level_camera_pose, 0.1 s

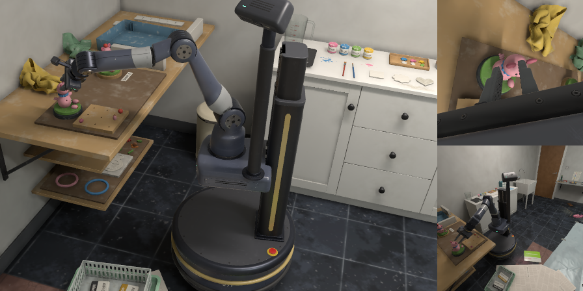R -546 930 1694, -57 66 49, -9 -64 76, 28. Base. Camera 1095, 3 57 82, 100 -5 0
R363733673443566549491436576028 B500500500

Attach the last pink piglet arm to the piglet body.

R370730671443571542488442581028
